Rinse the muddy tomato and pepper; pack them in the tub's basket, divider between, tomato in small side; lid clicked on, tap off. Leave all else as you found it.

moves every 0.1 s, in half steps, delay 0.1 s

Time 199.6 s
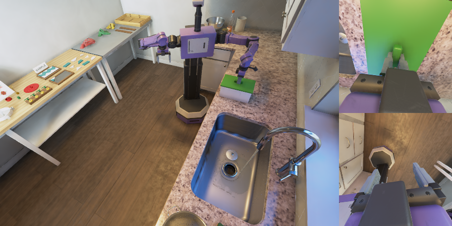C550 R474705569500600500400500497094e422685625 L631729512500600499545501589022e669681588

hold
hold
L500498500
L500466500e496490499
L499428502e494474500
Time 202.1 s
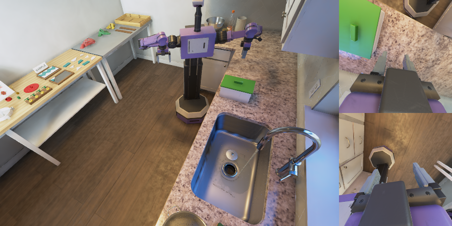C550 R474704570500600500400500497094e422686625 L644696557500600499526501597047e686674622

hold
B503500497
B510500489
B520500478
R498502493 L496502491 B531499467
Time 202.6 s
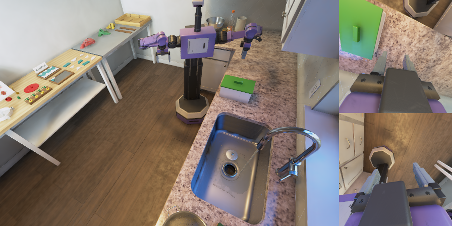C550 R473704570500600499400500499094e422686625 L643695554500600499528501596047e686674619

B541498456
R496502493 B549498447
B556497440
B562496433
R498500501 B567495427
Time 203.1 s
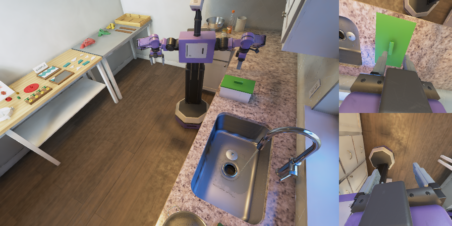C550 R458704561500600500401500516094e418686625 L622696515500600499545501590047e678674577

L495500497 B570495426
B572495425
B572495425
B570495426
B566495429
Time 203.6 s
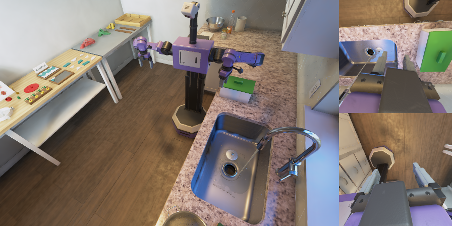C550 R433704555500600500409500542094e412686627 L578696465500600500567500574047e649674511

B562496434
B555497442
R501500502 B548497450
L505498503 B539498458
B530499469
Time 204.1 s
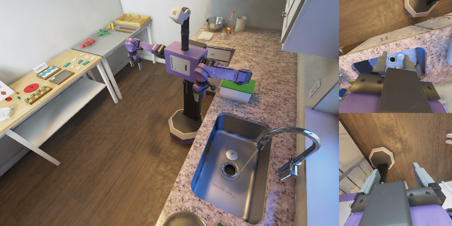C550 R412705555500600500421500561094e407686630 L534696436500600500582500558047e611674463

R503498503 B519499482
L507498506 B509499491
L509498504 B505499498
B509499501
B518499503
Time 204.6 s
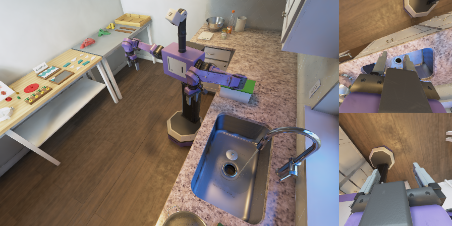C550 R407704554500600500424500565094e405686630 L525696431499600499584501554047e599674450

B527500507
B535500511
B542500514
R501500496 B549500514
B555501517
